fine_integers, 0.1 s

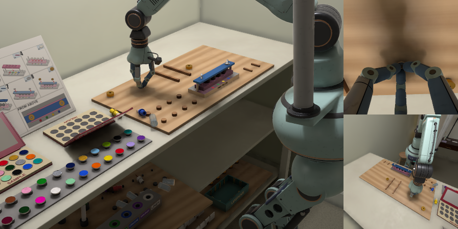R 542 184 40, 0 0 -100, 54 84 0, 5, tips 0 -9 146, 12 7 147, -8 5 147. Base. Camera -527 1275 779, 56 -66 -50, -77 -64 -1
54233,18449,4004,8746,30135,62,521,0,-878,14606,1157,674,14653,-820,507,14654,0,0,0

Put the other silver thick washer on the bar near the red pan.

50911,16297,5904,8617,30193,49,0,0,22,14104,-143,-127,13850,380,-193,13854,-4,2,1
